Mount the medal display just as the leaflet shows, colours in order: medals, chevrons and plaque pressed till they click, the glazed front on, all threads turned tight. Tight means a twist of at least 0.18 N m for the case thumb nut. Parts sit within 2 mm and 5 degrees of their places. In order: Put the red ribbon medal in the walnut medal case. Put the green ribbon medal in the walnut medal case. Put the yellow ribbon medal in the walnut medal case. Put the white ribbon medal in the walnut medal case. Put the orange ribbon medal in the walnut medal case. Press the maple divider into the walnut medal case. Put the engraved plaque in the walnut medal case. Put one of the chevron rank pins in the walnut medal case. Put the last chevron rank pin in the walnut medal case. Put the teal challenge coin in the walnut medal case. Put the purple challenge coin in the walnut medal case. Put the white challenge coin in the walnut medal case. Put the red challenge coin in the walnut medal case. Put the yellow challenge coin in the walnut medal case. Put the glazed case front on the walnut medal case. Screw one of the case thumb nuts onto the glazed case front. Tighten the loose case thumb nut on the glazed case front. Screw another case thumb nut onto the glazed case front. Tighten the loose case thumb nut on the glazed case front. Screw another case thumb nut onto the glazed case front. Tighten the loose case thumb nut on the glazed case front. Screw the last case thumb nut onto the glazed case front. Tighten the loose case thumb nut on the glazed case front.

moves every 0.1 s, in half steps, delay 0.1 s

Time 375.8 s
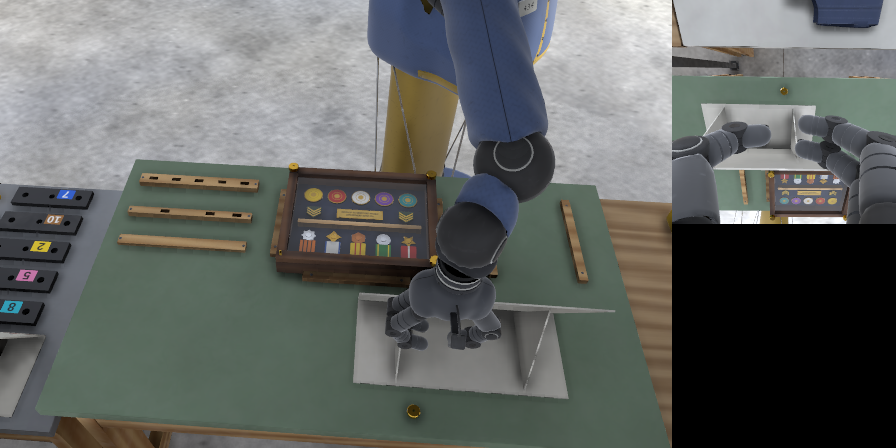C551 R539699351500600502400500504027t500474659i515524660m485524660e542583468

R498596510
R500598513e463552467
R499596512e467556465
R501596511e474556466
R502596513e477558464
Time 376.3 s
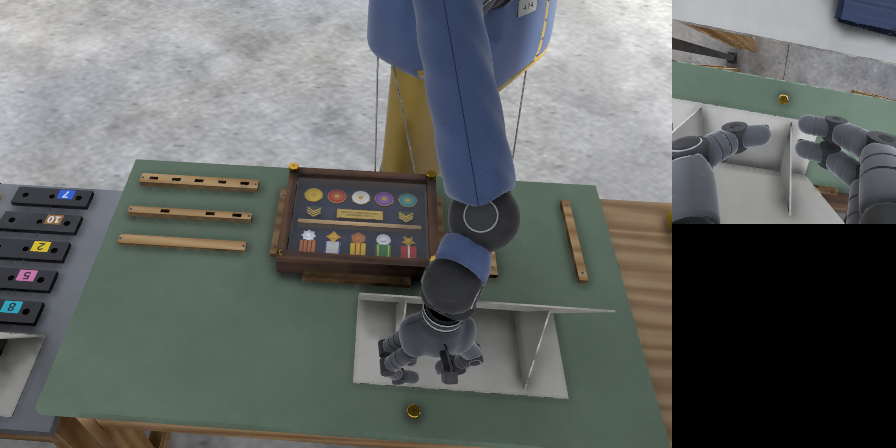C551 R538727351500600501400500495027t500474659i515524660m485524660e536593462

R500594513e480558465
R500594513e482560464
R501594511e484564463
R499588512
R498574510
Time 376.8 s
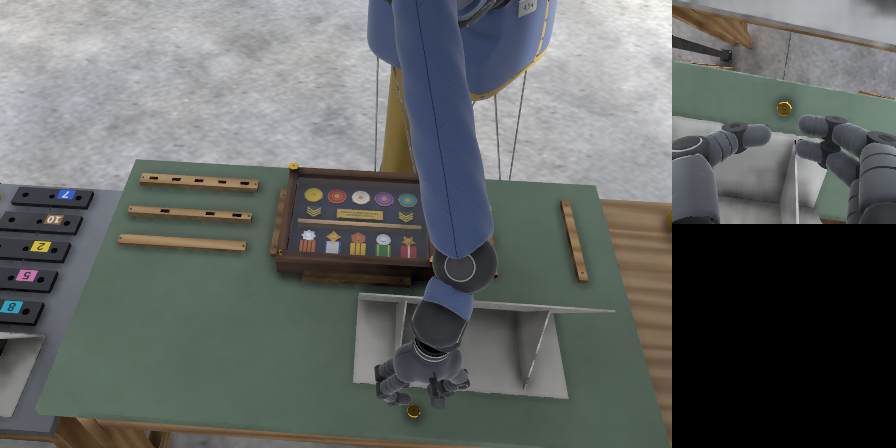C551 R539754353500600501400500496027t500474659i515524660m485524660e531606454

R500554509
R500536509
R501516506
R502504504
R501498502
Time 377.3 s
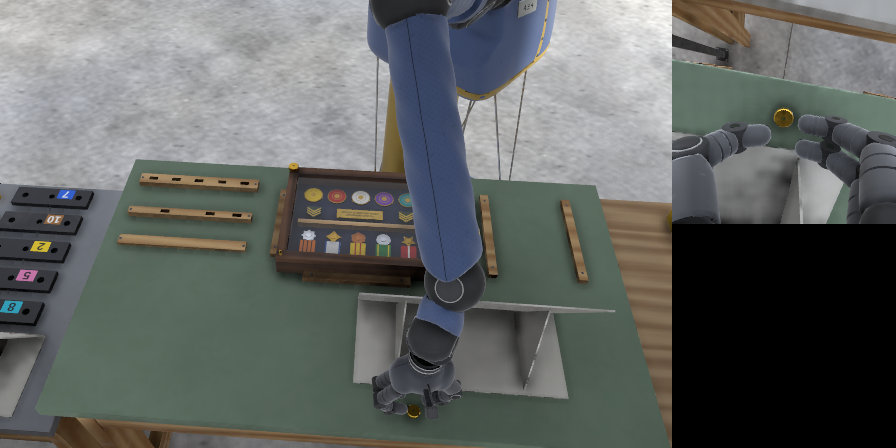C551 R538766355500600500400500496027t500474659i515524660m485524660e529614450

hold
hold
R501506497
R502518490
R502524490
R500524496
